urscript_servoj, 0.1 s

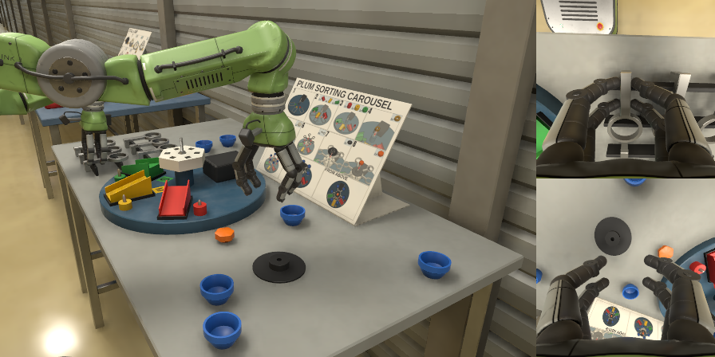R joints 21 13 52 37 135 127 -8, 560 -378 154, 0 0 -100, -53 85 0, 51, tips 19 -33 147, 18 34 147, -18 34 146, -18 -34 147. L joints 18 -18 33 86 127 136 21, 370 298 41, -12 0 -99, 0 100 0, 13, tips 18 14 146, 18 -15 146, -18 -14 146, -18 15 146. Torso joints 798. Base. Camera 159 -1019 489, 49 78 -39, 85 -53 0
servoj([0.3615, 0.2199, 0.9046, 0.6498, 2.3607, 2.2123, -0.1349]) # right
rq_move(151) # right
set_thumb([0.019, -0.033, 0.147]) # right
set_index([0.018, 0.034, 0.147]) # right
set_middle([-0.018, 0.034, 0.146]) # right
set_ring([-0.018, -0.034, 0.147]) # right
servoj([0.3078, -0.3163, 0.5761, 1.4939, 2.2149, 2.3698, 0.3624]) # left
rq_move(228) # left
set_thumb([0.018, 0.014, 0.146]) # left
set_index([0.018, -0.015, 0.146]) # left
set_middle([-0.018, -0.014, 0.146]) # left
set_ring([-0.018, 0.015, 0.146]) # left
set_torso([0.798])
set_base([0.000, 0.000, 0.0000])

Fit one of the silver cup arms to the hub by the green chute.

rq_move(152) # right
set_middle([-0.018, 0.033, 0.146]) # right
servoj([0.3062, -0.3200, 0.5776, 1.4979, 2.2140, 2.3705, 0.3632]) # left
rq_move(255) # left
set_thumb([0.018, -0.017, 0.127]) # left
set_index([0.018, 0.027, 0.117]) # left
set_middle([-0.018, 0.028, 0.117]) # left
set_ring([-0.018, -0.027, 0.117]) # left
set_base([0.000, 0.000, 0.0001])
